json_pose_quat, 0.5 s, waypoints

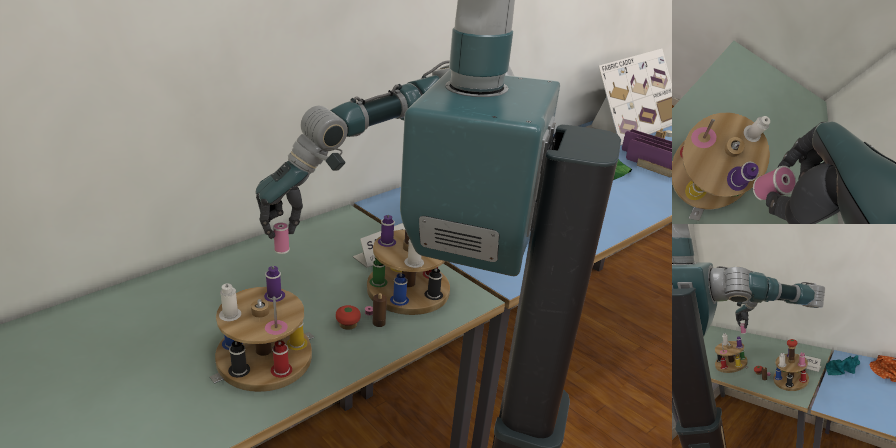R 439 -135 260, 0 0 -100, 67 74 0, 14, tips 15 26 124, 16 65 125, 7 45 63, -10 42 56, -22 42 51. Base. Camera -110 793 885, 36 -79 -50, -91 -41 -1
{"arm": {"position": [0.439, -0.135, 0.260], "rotation": [0.000, 0.359, 0.933, 0.000], "gripper": 0.014, "thumb": [0.015, 0.026, 0.124], "index": [0.016, 0.065, 0.125], "middle": [0.007, 0.045, 0.063], "ring": [-0.010, 0.042, 0.056], "little": [-0.022, 0.042, 0.051]}, "base": [0.000, 0.000, 0.000]}

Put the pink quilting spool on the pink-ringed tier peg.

{"arm": {"position": [0.394, -0.019, 0.261], "rotation": [-0.003, 0.263, 0.965, 0.000], "gripper": 0.000, "thumb": [0.016, 0.039, 0.121], "index": [0.017, 0.053, 0.122], "middle": [0.007, 0.044, 0.063], "ring": [-0.011, 0.043, 0.056], "little": [-0.021, 0.042, 0.051]}}
